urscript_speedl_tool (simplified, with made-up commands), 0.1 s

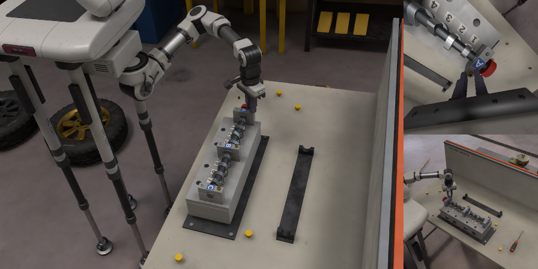R 77 984 1185, -1 100 0, -52 0 85, 17. Base. Camera 1997, -7 68 73, 99 11 0

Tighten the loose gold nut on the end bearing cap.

speedl(in_tool([0.000, 0.000, 0.000, -0.01, 0.00, -1.85]), a=5)
rq_move(216)
set_base([0.000, 0.000, 0.00])
